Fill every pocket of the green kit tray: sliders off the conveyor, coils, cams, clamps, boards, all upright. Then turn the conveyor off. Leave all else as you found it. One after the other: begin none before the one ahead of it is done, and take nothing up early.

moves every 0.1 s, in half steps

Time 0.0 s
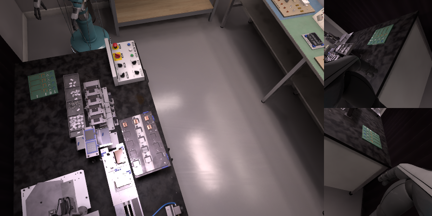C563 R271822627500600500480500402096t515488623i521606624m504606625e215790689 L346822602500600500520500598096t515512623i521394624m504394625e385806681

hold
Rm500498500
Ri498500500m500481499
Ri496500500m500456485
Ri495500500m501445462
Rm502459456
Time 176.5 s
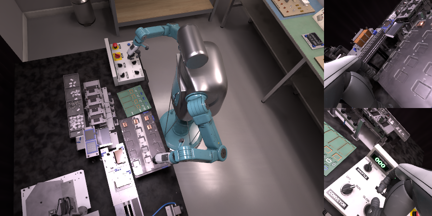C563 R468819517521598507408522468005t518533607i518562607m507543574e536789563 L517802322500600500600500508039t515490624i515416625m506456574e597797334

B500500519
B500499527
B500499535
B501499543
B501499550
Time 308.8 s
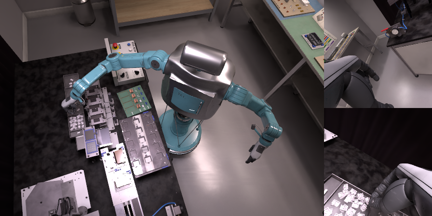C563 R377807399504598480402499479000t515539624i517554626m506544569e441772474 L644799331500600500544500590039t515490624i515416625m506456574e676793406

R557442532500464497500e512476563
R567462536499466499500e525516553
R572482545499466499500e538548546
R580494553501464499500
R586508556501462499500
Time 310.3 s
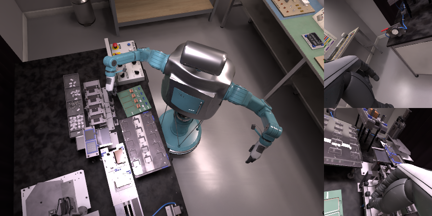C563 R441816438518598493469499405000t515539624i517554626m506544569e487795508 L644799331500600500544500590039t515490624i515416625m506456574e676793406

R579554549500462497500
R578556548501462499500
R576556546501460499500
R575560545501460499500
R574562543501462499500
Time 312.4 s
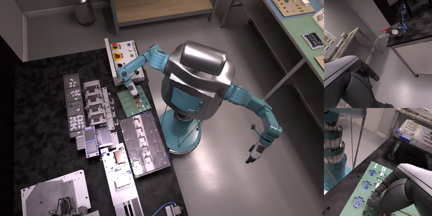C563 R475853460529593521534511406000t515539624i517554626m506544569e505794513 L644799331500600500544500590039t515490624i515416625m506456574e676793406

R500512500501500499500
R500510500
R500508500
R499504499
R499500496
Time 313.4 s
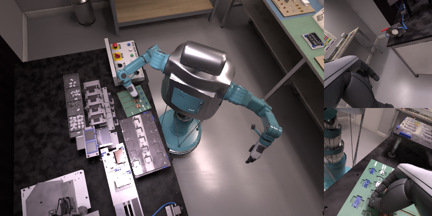C563 R475855459530593522534511407000t515538624i517553625m506544569e504795512 L644799331500600500544500590039t515490624i515416625m506456574e676793406

hold
hold
Rt500504499i500497499m500500499
Rt500499500i499502500m500500501
R500496500t500495500i499506500m500500504
R500492500t500494500i499508500m500500505
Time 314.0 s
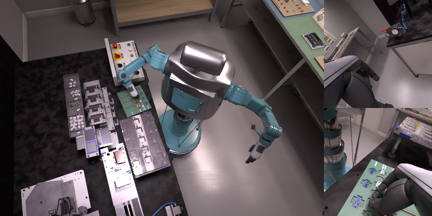C563 R475855459530593522534511407000t515536624i516557625m506544572e504795512 L644799331500600500544500590039t515490624i515416625m506456574e676793406

R500484500i499506500m500500502e503500500
R499474499t500499500i500501500m500500502
R499458490500506500500t500501500
R498446477500516500500
R496440452499526501500
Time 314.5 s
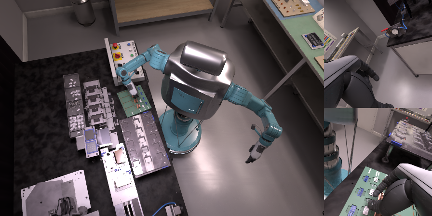C563 R475846457531593520529511405003t515534624i516559625m507544574e504794513 L644799331500600500544500590039t515490624i515416625m506456574e676793406

R494440426497532503500
R492446409497536503500
R489454403496538501500e484538460
R486458406497538503500e480542453
R485462408497538503500
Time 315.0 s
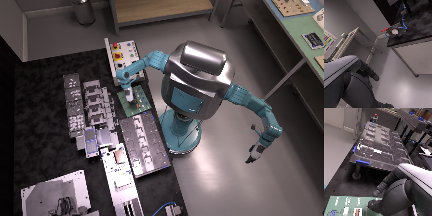C563 R472831431533594507493510401002t515534624i516559625m506544575e501802505 L644799331500600500544500590039t515490624i515416625m506456574e676793406

R480466412497540503500
R479468416497540503500
R476470421498540504500
R473472427498538504500
R468474431497538503500e474526434
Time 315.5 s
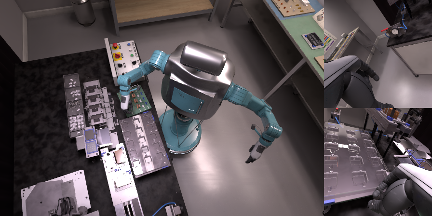C563 R465823409530595494458508410002t515534624i516559625m507544575e491810490 L644799331500600500544500590039t515490624i515416625m506456574e676793406

R465476437497540503500e475524433
R461478444500540503500e474518434
R458478449500538503500
R455480452500538503500
R453482459500538503500
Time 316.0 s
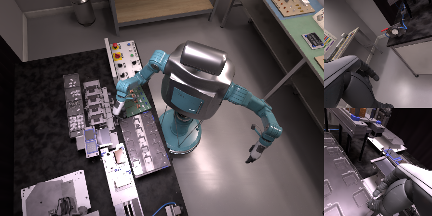C563 R454817394524596484429506430002t515534624i516559625m506544575e484815472 L644799331500600500544500590039t515490624i515416625m506456574e676793406

R450482464501540504500
R449484471501540504500
R447484476500538503500
R447486481500538503500
R447488487501538504500
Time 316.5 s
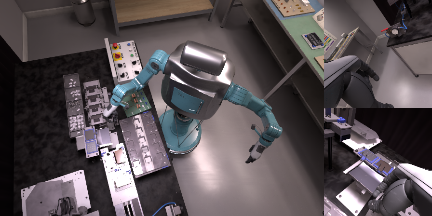C563 R439813387515596477408505461002t515534624i516559625m506544575e478814459 L644799331500600500544500590039t515490624i515416625m506456574e676793406

R447488490501538504500
R448490491501538501500
R448490494501540501500
R448492497501540501500
R448492500501538501500
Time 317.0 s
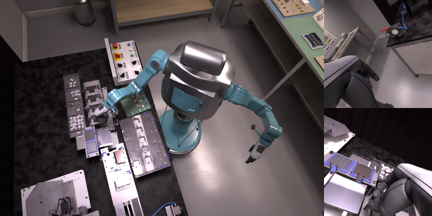C563 R425811385505597475400504496002t515534624i516559625m506544575e473811448 L644799331500600500544500590039t515490624i515416625m506456574e676793406

R450494503503538503500
R452494504503538503500
R450494506501538501500
R450494506501540501500
R452496507503540503500
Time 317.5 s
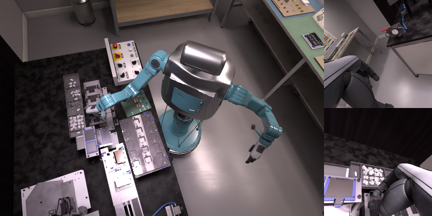C563 R411809386495597477405503532002t515534624i516559625m506544575e469807439 L644799331500600500544500590039t515490624i515416625m506456574e676793406

R455498507503538503500
R454498510501538501500
R454498510501538501500
R454498510501538501500
R454500510501540501500
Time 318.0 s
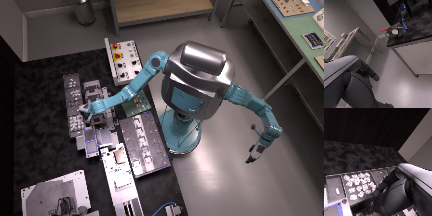C563 R398809389487597481422502563002t515534624i516559625m506544575e465801431 L644799331500600500544500590039t515490624i515416625m506456574e676793406

R454500510503540500500
R456502511503538500500
R456504511501538501500
R456506511501538501500
R459510511503536500500
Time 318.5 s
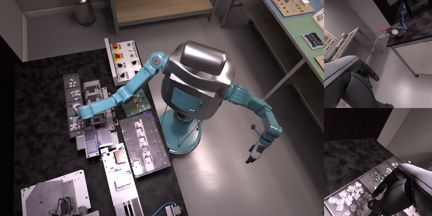C563 R387810392482598488447501585002t515534624i516559625m506544575e459791422 L644799331500600500544500590039t515490624i515416625m506456574e676793406

R466514510503532500500
R477518505500524500500
R489522502500516500500
hold
R500504500
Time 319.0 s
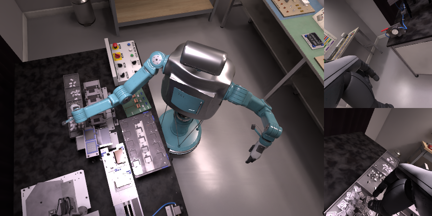C563 R382814394481598493464500593002t515534624i516559625m506544575e456783417 L644799331500600500544500590039t515490624i515416625m506456574e676793406

hold
hold
R492510497
R482520492
R478528491499500501500
